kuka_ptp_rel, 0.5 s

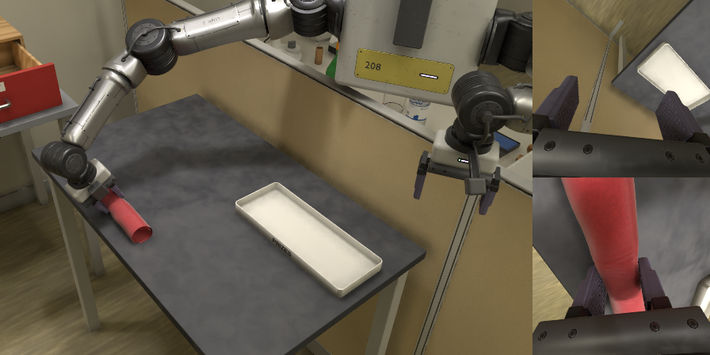R joints 59 66 -90 57 105 -87 -73, 396 -598 35, -42 25 -87, -76 44 49, 40. L joints 91 39 -82 114 94 -98 76, 460 141 327, 0 0 -100, 0 -100 0, 94. Torso joints 367. Base. Camera 1221 71 876, -76 -25 -60, -34 94 4

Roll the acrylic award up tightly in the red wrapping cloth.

R: PTP_REL {A1 -2.41, A2 13.41, A3 0.66, A4 26.72, A5 -16.90, A6 26.86, A7 18.10}
R: GRIP(53.1)
L: PTP_REL {A1 0.02, A2 -0.04, A3 0.01, A4 -0.08, A5 0.00, A6 -0.01, A7 -0.03}
